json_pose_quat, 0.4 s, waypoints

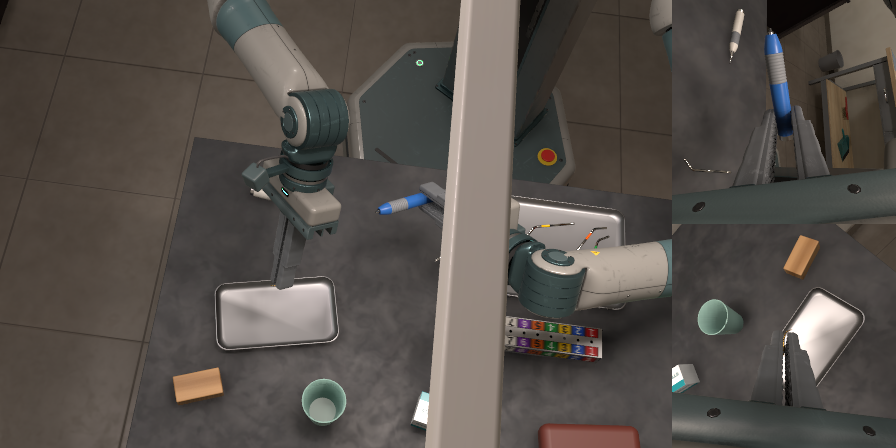R 772 118 153, 47 21 -85, -24 -90 -36, 4. L 543 201 176, -21 -83 -52, -41 -41 81, 17. Camera 1095 429 1326, -34 -24 -91, -66 75 5
{"right": {"position": [0.772, 0.118, 0.153], "rotation": [0.150, -0.949, 0.163, -0.224], "gripper": 0.004}, "left": {"position": [0.543, 0.201, 0.176], "rotation": [0.488, 0.839, -0.240, 0.013], "gripper": 0.017}}

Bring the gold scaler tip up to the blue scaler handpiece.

{"right": {"position": [0.768, 0.115, 0.216], "rotation": [0.292, -0.900, 0.130, -0.297], "gripper": 0.000}, "left": {"position": [0.582, 0.187, 0.158], "rotation": [0.583, 0.783, -0.215, 0.026], "gripper": 0.000}}
